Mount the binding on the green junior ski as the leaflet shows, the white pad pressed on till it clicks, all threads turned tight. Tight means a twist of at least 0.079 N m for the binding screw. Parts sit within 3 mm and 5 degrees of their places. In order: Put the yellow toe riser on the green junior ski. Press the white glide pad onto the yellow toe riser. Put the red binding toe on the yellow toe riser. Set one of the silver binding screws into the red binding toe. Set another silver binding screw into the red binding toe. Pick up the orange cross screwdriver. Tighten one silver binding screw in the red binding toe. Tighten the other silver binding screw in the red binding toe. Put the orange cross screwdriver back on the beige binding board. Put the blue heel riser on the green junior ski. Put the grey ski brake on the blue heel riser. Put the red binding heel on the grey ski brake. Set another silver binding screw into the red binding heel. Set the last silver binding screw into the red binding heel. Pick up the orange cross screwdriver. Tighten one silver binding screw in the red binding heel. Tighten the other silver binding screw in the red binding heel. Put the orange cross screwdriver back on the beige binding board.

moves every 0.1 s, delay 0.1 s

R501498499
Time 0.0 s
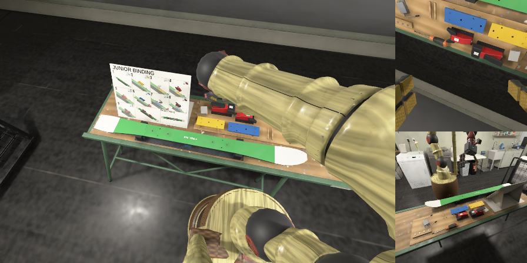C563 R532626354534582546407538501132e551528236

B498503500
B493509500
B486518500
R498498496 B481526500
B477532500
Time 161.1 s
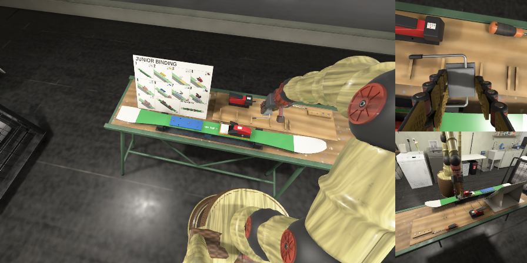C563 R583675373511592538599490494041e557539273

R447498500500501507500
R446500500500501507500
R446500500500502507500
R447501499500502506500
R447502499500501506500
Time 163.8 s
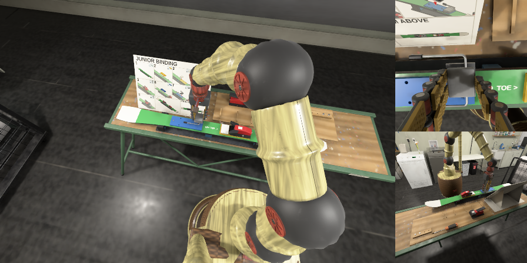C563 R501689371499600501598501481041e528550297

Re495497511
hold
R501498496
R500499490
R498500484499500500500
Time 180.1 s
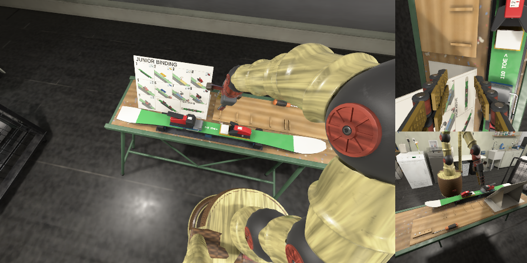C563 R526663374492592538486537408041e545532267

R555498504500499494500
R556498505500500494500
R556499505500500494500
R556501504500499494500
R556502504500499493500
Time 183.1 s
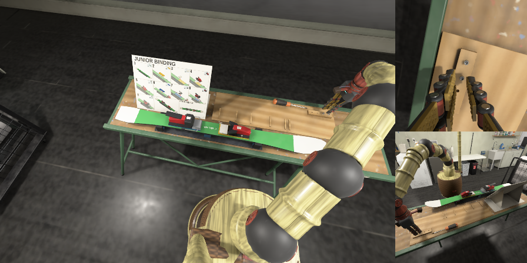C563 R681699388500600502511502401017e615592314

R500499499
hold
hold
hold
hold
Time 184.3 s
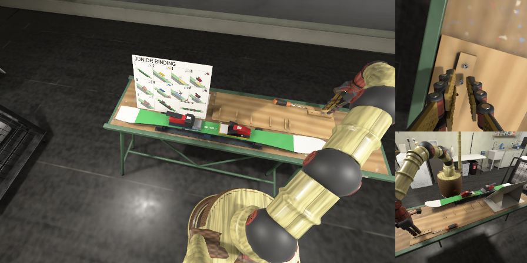C563 R683700388499600500512500401017e616594315

hold
R499502499
R499509499
R498513499
R499510499
R499505499
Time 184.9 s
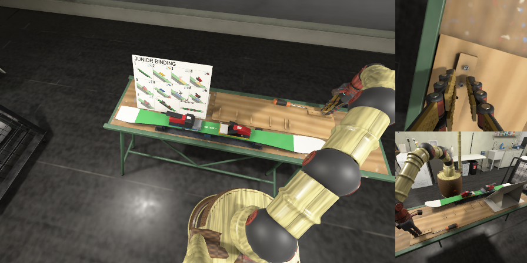C563 R683704388499600500512500401017e617596315

hold
hold
R498498499500500500483
R498498499
hold
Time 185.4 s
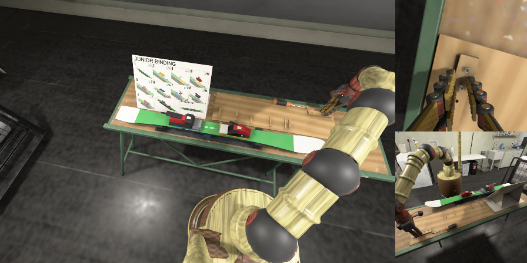C563 R683706388499600500512500401017e617597316

hold
hold
hold
hold
hold
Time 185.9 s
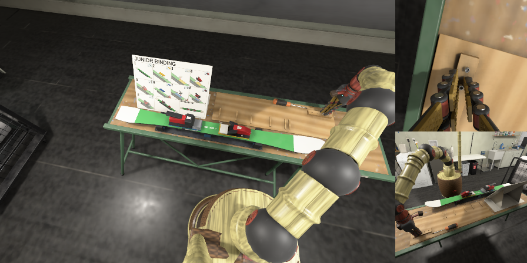C563 R683706388499600500512500401008e617597315

hold
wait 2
R499497498
R499491498
R498484499
R496478499501500499500
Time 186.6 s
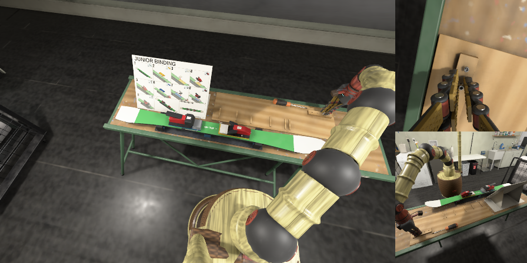C563 R683704388499600500512500401007e616596315

R494477499
R488477499502499498500
R482478499505498496500
R474477499510497491500
R469476499513497488500
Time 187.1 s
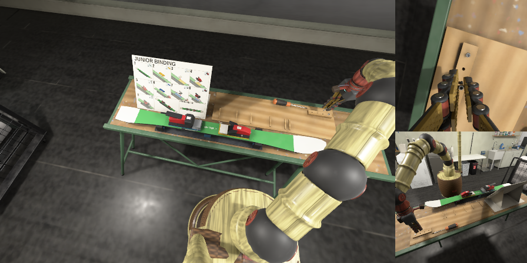C563 R677694388505600506514506401007e611584312

R463476498516496487500
R457478499517496487500
R453480498516496489500
R449482498510495494500
R447484498504494499500
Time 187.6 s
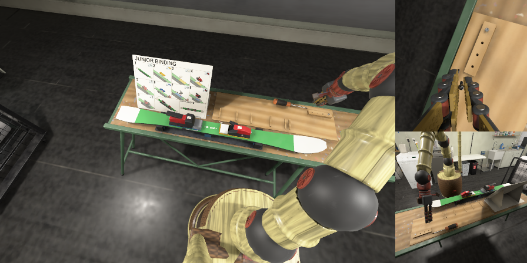C563 R659683389524591533523528407007e591557298

R446486499500495501500
R445488498499495502500
R444489497499494503500
R444489497499494503500
R445490498499495503500
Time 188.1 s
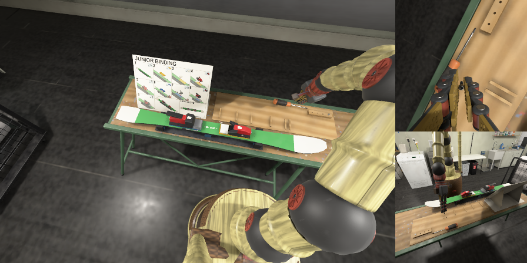C563 R627676387521590539533531411007e576547290

R444492498499495503500
R444493498499494503500
R444493498499494503500
R444494498499495503500
R444495498500495503500
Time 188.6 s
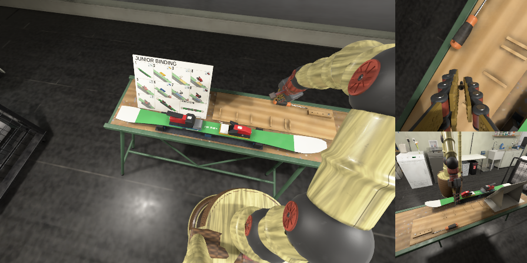C563 R598673387514591539541531414007e564541285

R445496498500494504500
R445496498499494504500
R445497498499494504500
R445497498500494503500
R444497498500494503500
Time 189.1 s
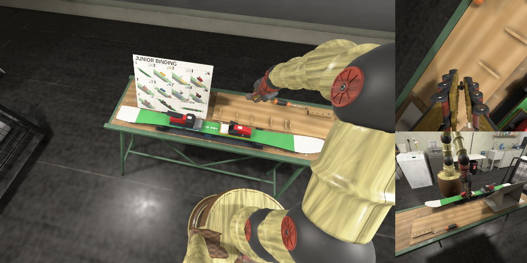C563 R568672386506591540548533418007e554539281

R444497498499494504500
R445498498499494504500
R445499498500494504500
R445499498500495503500
R445499498500495503500
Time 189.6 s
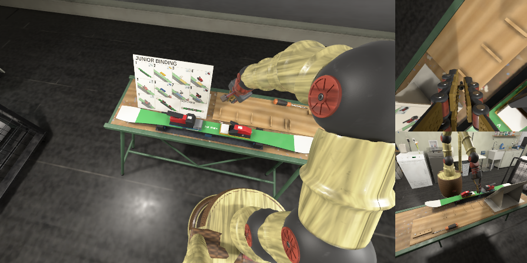C563 R539672385498592540554535424007e546538279

R445499498500494504500
R445500498498494504500
R445501498494494503500
R444502498488494501500
R444503497478494500500
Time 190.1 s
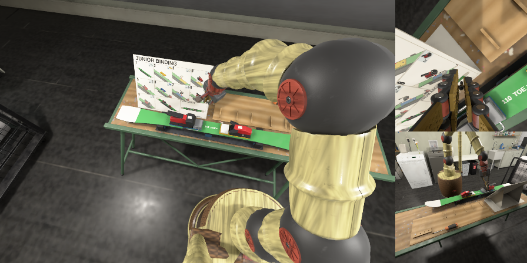C563 R512672384491593536560534427007e538539282

R445503497471494498500
R446504496468494497500
R452505495472494497500
R463509494482496498500
R477513493491498499500
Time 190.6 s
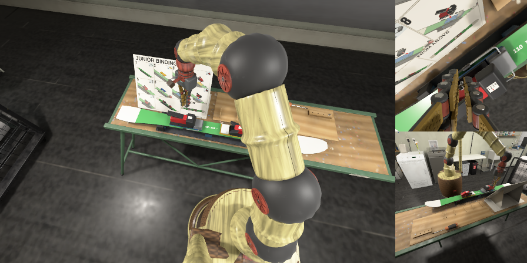C563 R484676381495599490568496427007e523552304

R490519492
R498522493
R500520494500500501500
R500513496
R500507498
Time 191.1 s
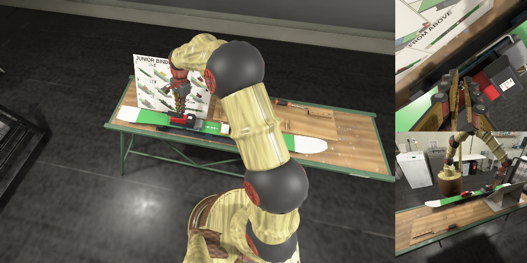C563 R478687378496598482569490429007e517560311

hold
hold
R501498498
hold
hold
hold
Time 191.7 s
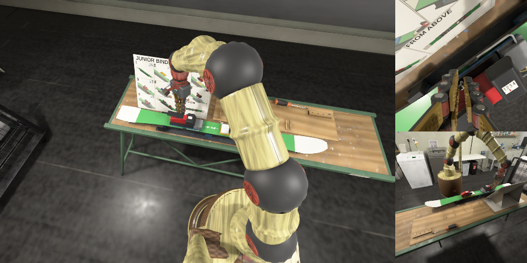C563 R478688378496598482569490429007e517561311

hold
R502498499
R503499499
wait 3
R500498497
R500499495
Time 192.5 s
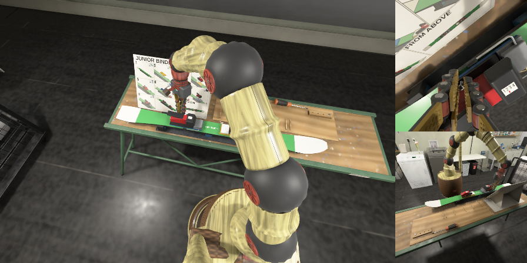C563 R478689378496598482569490429007e517561311

R500500495
R500501497
R501501499
R501501499
R501501499
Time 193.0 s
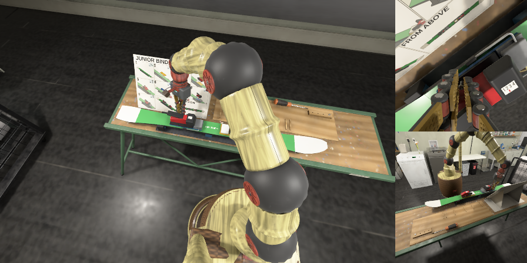C563 R478690377496598482569490429007e517561311

R501502498
R501503498
R501503498
hold
hold
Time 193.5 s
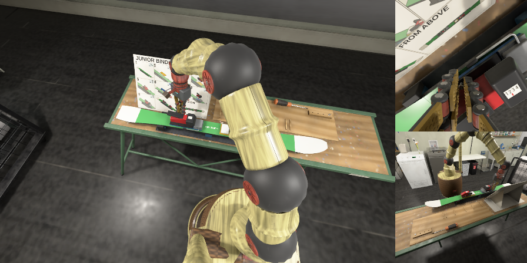C563 R478692377496598482569490429007e517562312

hold
R501499499500500500510
R501499499500500500505
hold
hold
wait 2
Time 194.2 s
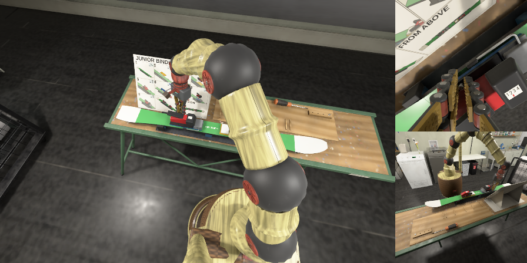C563 R478692377496598482569490429012e517562312

hold
hold
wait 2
R501493500
R501487503
R502480505
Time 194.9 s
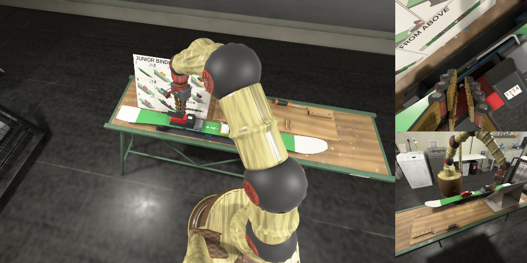C563 R478692377496598482569490429012e517562311

R504476504
R509472503502501501500
R517470503506502501500
R530470503516503503500
R541473502525505505500
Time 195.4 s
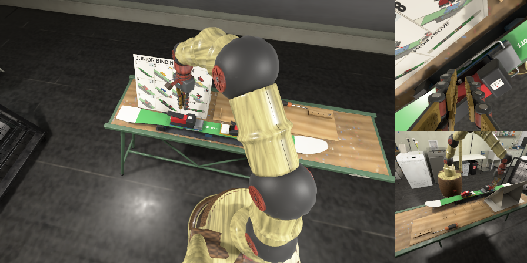C563 R483678380494599489568496427013e521555306

R548477501531506505500
R551480502531506504504
R552485502523505501500
R552488503514505499500
R553491504506505498500
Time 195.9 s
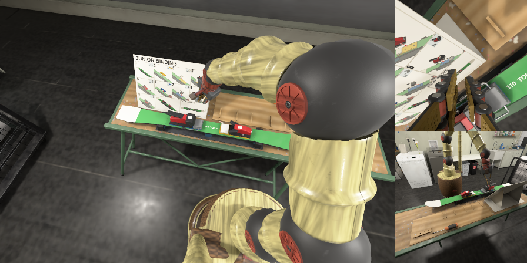C563 R508668383489593536560535428014e537538281

R554492502502505497500
R556493500500505496500
R556494499500506496500
R556495500500506497500
R555497500500505497500
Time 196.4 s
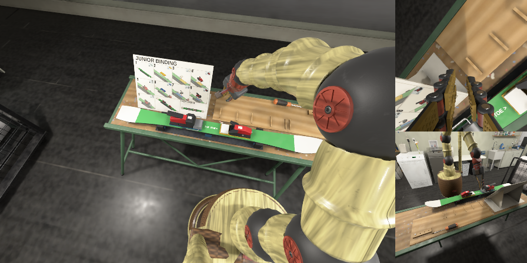C563 R537664384496592540554536424017e545536274

R556498501500505497500
R556499501500505496500
R556500501499506496500
R555501500500506497500
R555501501500505497500
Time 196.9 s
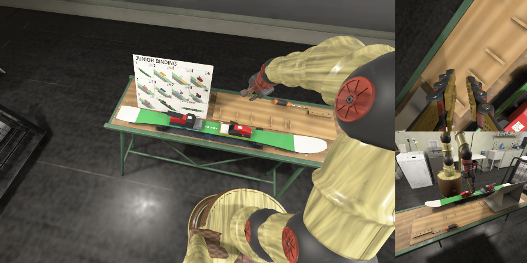C563 R565664385504592540549533419017e552536275

R556502500500505496500
R556503500500506496500
R556505500500506497500
R555506501500505497500
R555506501500505497500
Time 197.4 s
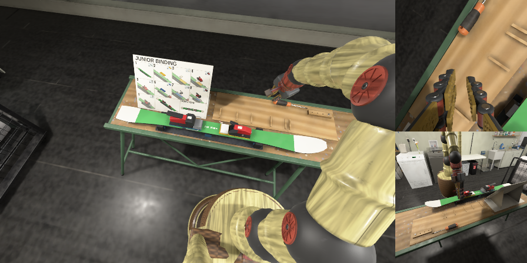C563 R594666385511591539542531415017e560538279

R555507500500505497500
R555508500500505497500
R554509501500506497500
R554510501501506497500
R553511501501505497500
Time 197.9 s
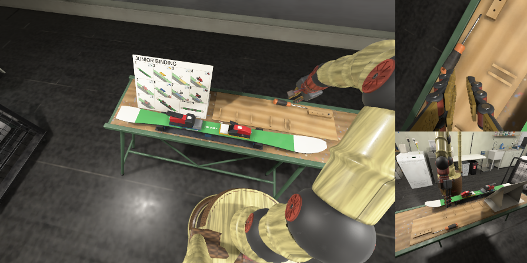C563 R623671386518591538535530411017e570543285

R553512500500505497500
R552513500500505497500
R552515501501505498500
R551516501501505498500
R551517500499505499500
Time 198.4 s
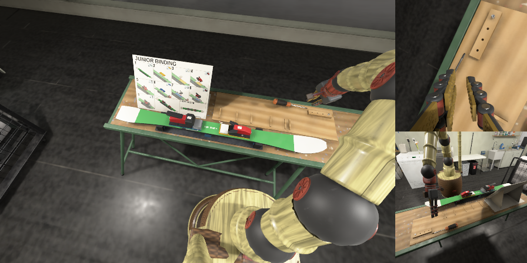C563 R651679387524590537528529409017e584551292

R550519500495505502500
R548521500491505505500
R542520500488504509500
R536519499485504512500
R533518499485503512500
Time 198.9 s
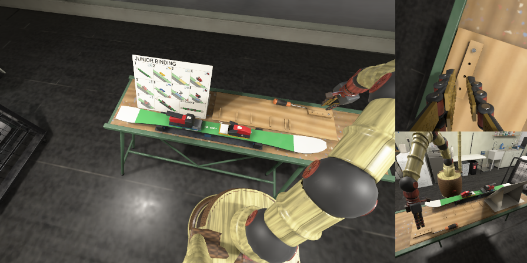C563 R675690387516597520518517403017e602567303

R532519499487503511500
R528518499490503509500
R520514499494502506500
R511508499498501502500
R504502499500501500500
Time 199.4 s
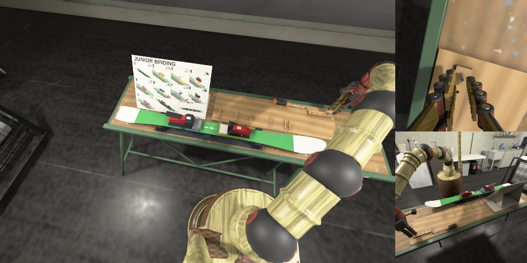C563 R689700386499600501512501401017e618597313

hold
hold
hold
hold
hold
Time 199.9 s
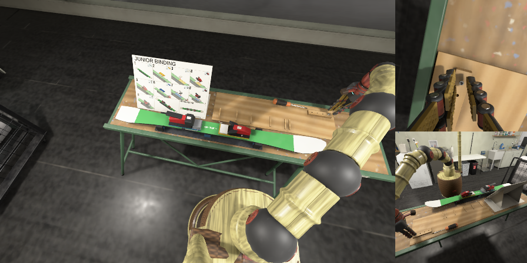C563 R690700387499600501511501401017e620599314

R497498499
hold
hold
hold
R498505498
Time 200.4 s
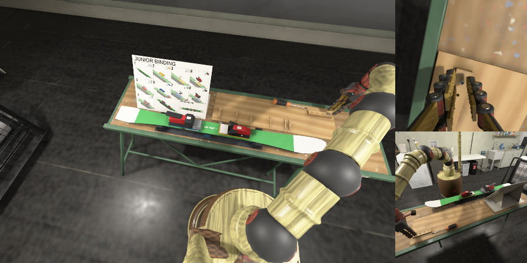C563 R690700387499600501511501401017e620599314

R498511498
R498512498
R499508499
R499503499500500500500
hold
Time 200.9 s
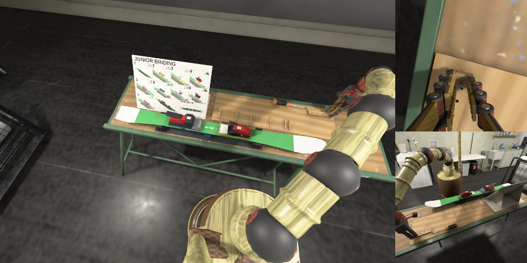C563 R690706387499600501511501401017e620601314

hold
R498498498500500500483
hold
R499498499
hold
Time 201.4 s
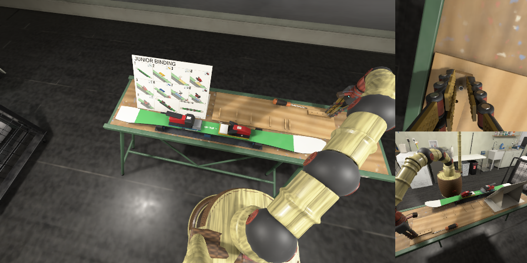C563 R690706387499600500511501401015e621602315

hold
hold
hold
hold
hold
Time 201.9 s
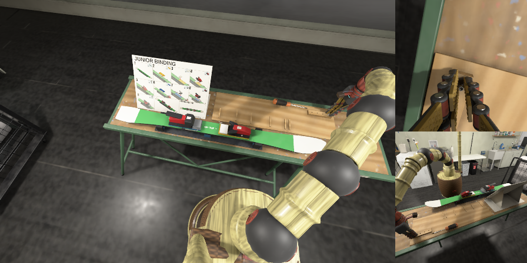C563 R690706387499600501511501401008e621602315

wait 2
R498496499
R498490499
R498484499
R497479498501498499500
R495477498501496498500
R491475498503493497500
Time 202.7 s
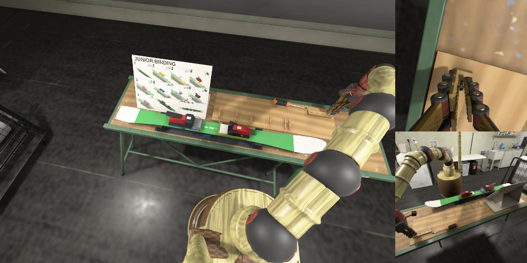C563 R690702387499600501512501401008e620598314

R486476498505489495500
R480476497508486491500
R475475496510485488500
R470475495512483486500
R464476495512481484500
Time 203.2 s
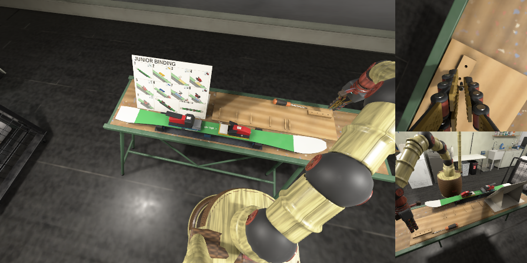C563 R682689386512598514533509406008e608576306

R458477494510480483500
R453478494505478486500
R450481493500477490500
R448483493496476493500
R447485492494476494500
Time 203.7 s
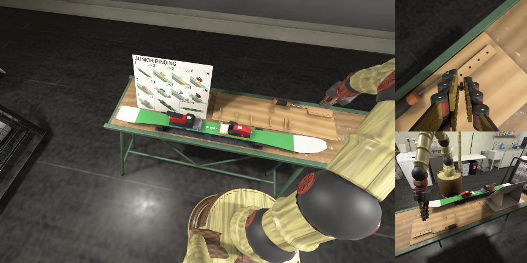C563 R660678384528589535569507428008e589554293

R447485492494476495500
R446487492494476495500
R445488492494476495500
R445490492494476495500
R445491492494476496500
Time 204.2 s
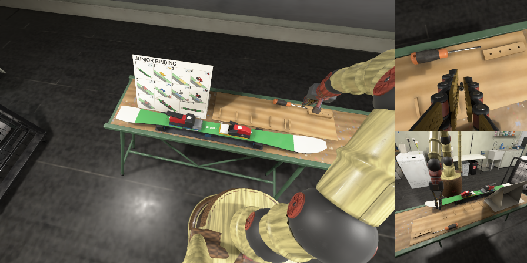C563 R632672380523590537593491464008e574544283

R446492492494476496500
R446492493495476496500
R445493493496476496500
R445494492496475495500
R445494492496475495500
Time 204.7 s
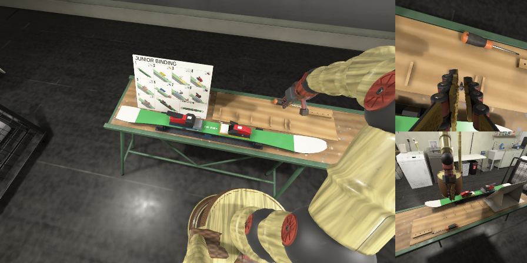C563 R606668376516591537598481504008e562538275

R445495492497475496500
R446495493497475496500
R446496492497475496500
R446496492498475496500
R445497493499475496500
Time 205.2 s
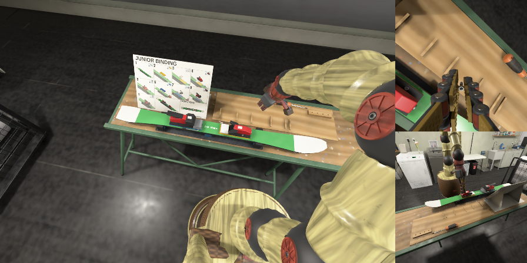C563 R574666372508592538581471552008e553535267

R445498492498475497500
R446498492498475497500
R446499492499475496500
R446499492500475496500
R445499492500475497500
